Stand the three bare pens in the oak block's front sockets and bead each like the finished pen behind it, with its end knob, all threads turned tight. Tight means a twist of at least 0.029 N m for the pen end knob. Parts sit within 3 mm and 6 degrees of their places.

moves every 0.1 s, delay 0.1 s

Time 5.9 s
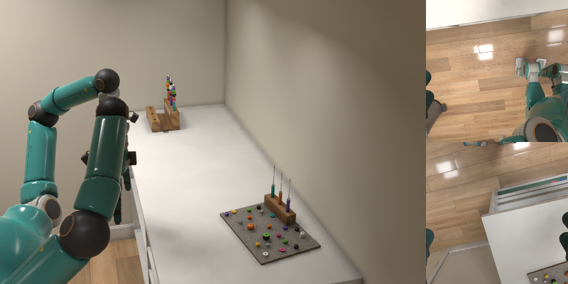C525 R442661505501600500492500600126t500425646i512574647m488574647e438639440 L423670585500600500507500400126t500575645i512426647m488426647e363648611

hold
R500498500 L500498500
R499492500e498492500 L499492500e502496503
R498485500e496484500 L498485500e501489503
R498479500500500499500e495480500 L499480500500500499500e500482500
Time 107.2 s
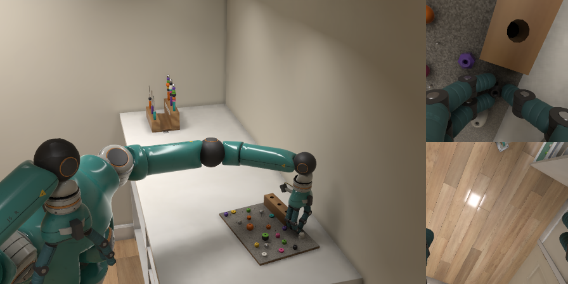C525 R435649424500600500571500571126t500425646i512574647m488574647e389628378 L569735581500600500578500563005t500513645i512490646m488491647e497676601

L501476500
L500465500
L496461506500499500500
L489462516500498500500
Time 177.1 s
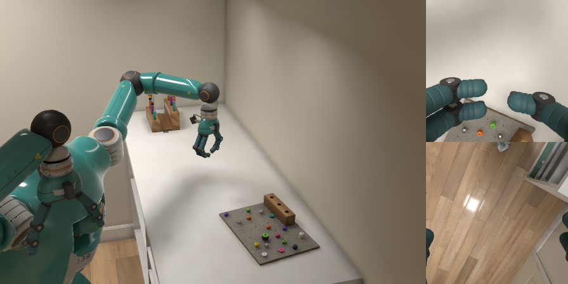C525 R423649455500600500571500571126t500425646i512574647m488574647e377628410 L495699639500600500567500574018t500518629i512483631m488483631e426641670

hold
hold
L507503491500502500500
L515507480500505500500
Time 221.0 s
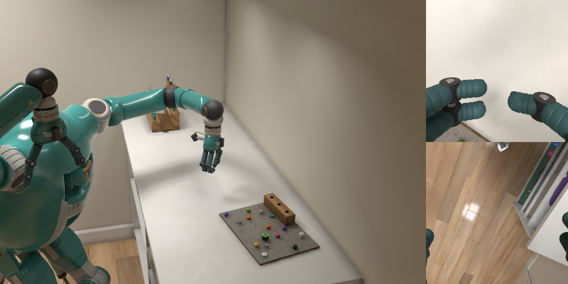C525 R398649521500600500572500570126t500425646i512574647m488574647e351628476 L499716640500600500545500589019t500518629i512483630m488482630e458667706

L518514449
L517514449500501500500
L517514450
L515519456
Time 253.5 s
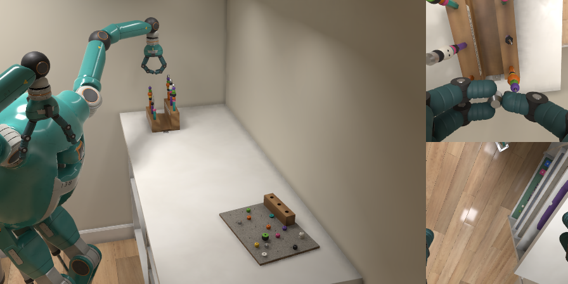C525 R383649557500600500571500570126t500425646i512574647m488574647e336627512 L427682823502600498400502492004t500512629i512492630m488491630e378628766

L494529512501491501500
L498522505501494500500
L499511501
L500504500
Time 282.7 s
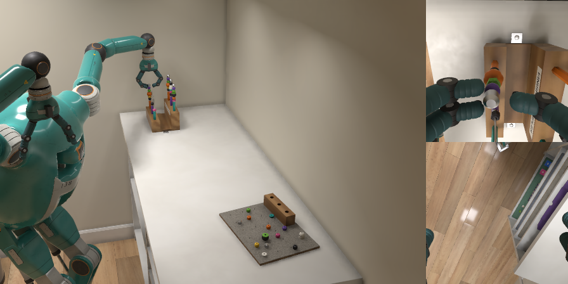C525 R383649557500600500571500570126t500425646i512574647m488574647e336628512 L420701828500600500595500530022t500520629i512481631m488481631e370641772

L499499502500444500500
L499499501500444500500
L498500500500444500500e501495498
L499500500500445500500
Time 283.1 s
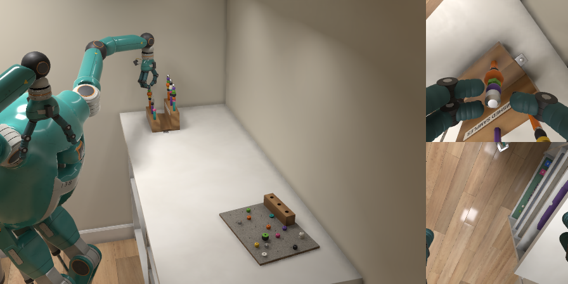C525 R383649557500600500571500570126t500425646i512574647m488574647e336627512 L420700828500600500540500591022t500520629i512481631m488481631e371639771

L499500500499445500500
L498500500499444500500e501494498
L498500499500444500500
L499500499500444500500
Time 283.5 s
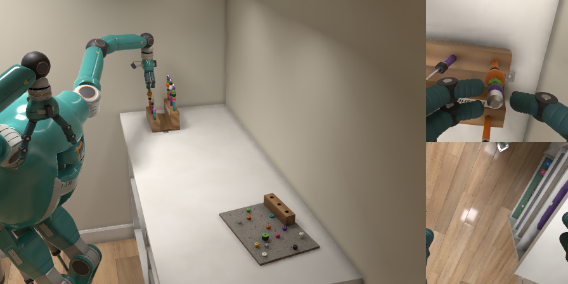C525 R383649557500600500571500570126t500425646i512574647m488574647e336628512 L419701828500600500459500591022t500520629i512481631m488481631e372637770

L499500498500444500500e503493497
L500500498500445500500
L500500498499444500500t500499500m500501500
L500499498499444500500t500497499i500502499m500502499e504493497
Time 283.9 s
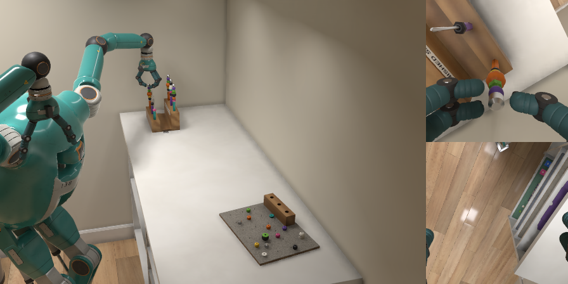C525 R383649557500600500571500570126t500425646i512574647m488574647e336628512 L418701828500600500405500530022t500520629i512481631m488481631e373633769

L500500498500448500500t500497500i500504500m500504500
L501500499500468500500t500496500i500505500m500505500
L501500500500489500500i500505500m500505500
L500500500t500497500i500505500m500505500
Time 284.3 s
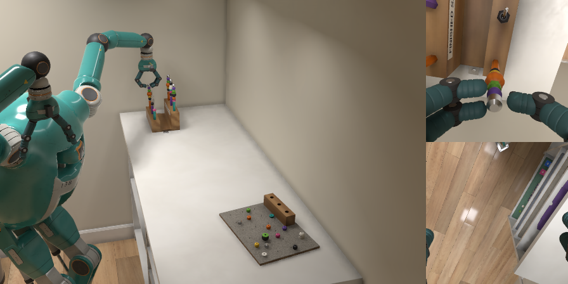C525 R383649557500600500571500570126t500425646i512574647m488574647e336627512 L418701827500600500408500462016t500517629i512484631m488484631e375630767

L500500500500500500500t500497500i500505500m500505500
Lt500497500i500505500m500505500
L500500500t500496500i500505500m500505500
Lt500502500i500505500m500500499
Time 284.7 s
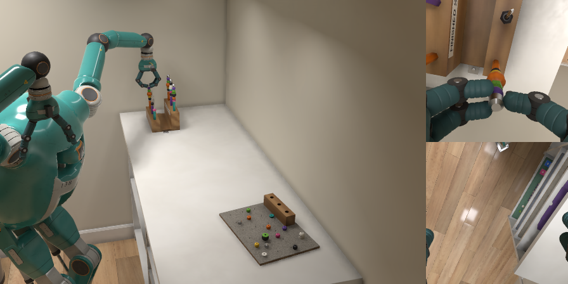C525 R383649557500600500571500570126t500425646i512574647m488574647e336627512 L418701827500600500408500460007t500514630i512490631m488489631e375630767

Li500505500m500499499
Lt500498498i500501499m500503498
Lt500494497i500501498m500505498
Lt500493497i500501498m500506498
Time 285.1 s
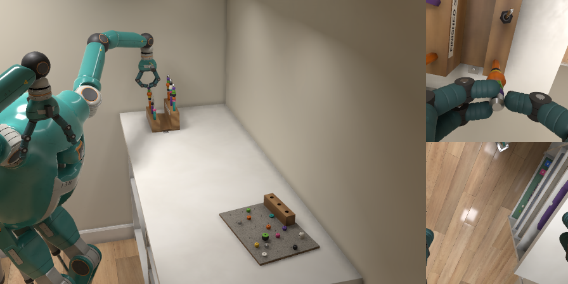C525 R383649557500600500571500570126t500425646i512574647m488574647e336627512 L418701827500600500408500460006t500515629i512494631m488489631e375630767

Lt500496499i500500499m500504499
Li500501499m500504498
Lm500505498
Lt500496498i500502499
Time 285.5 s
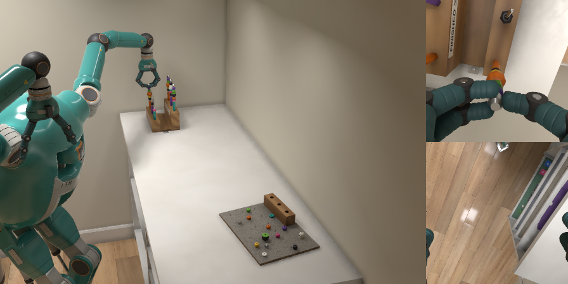C525 R383649557500600500571500570126t500425646i512574647m488574647e336627512 L418701827500600500408500461003t500512629i512494629m488490631e375630767

hold
L500500500500504500500
L499500501500523500500
L499500501500544500500
L499500502500554500500e493510505
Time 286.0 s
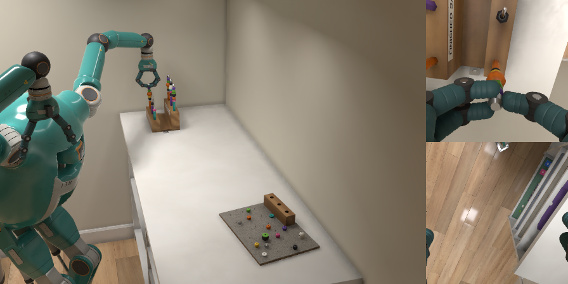C525 R383649557500600500571500570126t500425646i512574647m488574647e336627512 L418701827500600500403500474003t500512629i512494629m488491630e375630768

L500500502500556500500t500495497i500502499m500506497
L500500502500557500500i500503499
L501500502500557500500t500494497m500506497
L501500501500557500500e497510504
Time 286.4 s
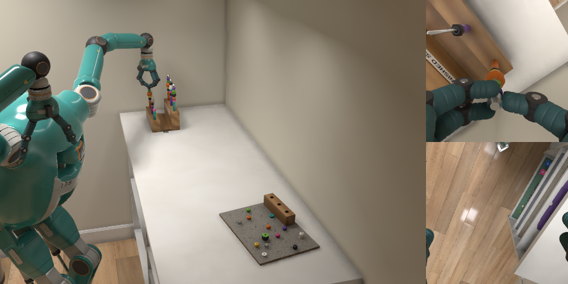C525 R383649557500600500571500570126t500425646i512574647m488574647e336627512 L418701828500600500416500554002t500512629i512494630m488492630e373634769

L501500501501556500500i500504498
L501500501501556500500t500496498i500503499m500504499
L502500501500556500500m500505498
L502500500500557500500e498509503
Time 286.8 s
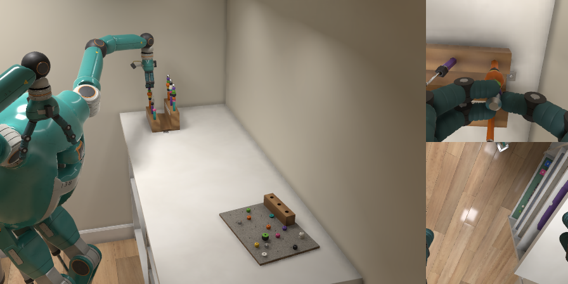C525 R383649557500600500571500570126t500425646i512574647m488574647e336628512 L419701828500600500485500599000t500511629i512494630m488493630e372637771

L502500499500557500500t500496498
L501500499500556500500
L501500499500556500500
L501500499500556499500e496507503
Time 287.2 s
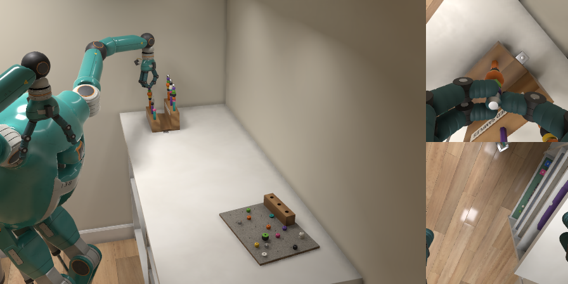C525 R383649557500600500571500570126t500425646i512574647m488574647e336628512 L420701828500600500565500576000t500511629i512493631m488494630e371640772

L501500498500557499500
L500500498500556500500t500495497i500505497m500503498
L499500498500557500500t500496498i500505498m500502499e497506501
L500500498500557500500
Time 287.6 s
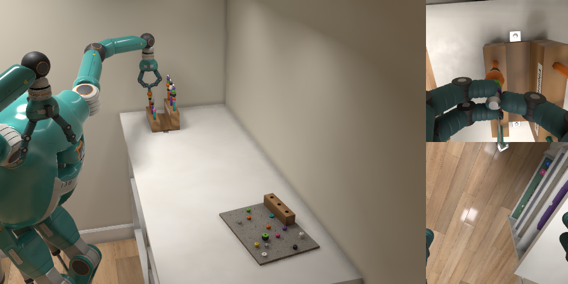C525 R383649557500600500571500570126t500425646i512574647m488574647e336627512 L420701827500600500600500502000t500511629i512492631m488495630e370642772

L499500498500556500500
L498500499500556500500e496506502
L498500499500557499500
L498500499500557499500
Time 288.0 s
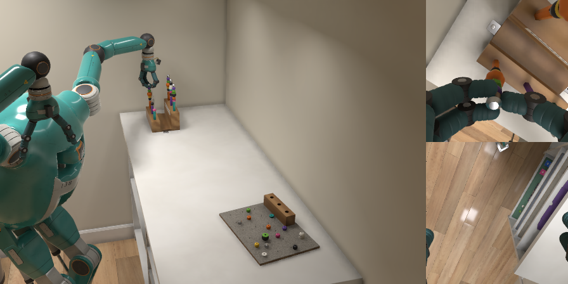C525 R383649557500600500571500570126t500425646i512574647m488574647e336627512 L420701827500600500568500426000t500511629i512492631m488496630e368645773

L498500499500556500500e498505501
L498501500500557501500
L497501500500553500500
L498501500499533500500
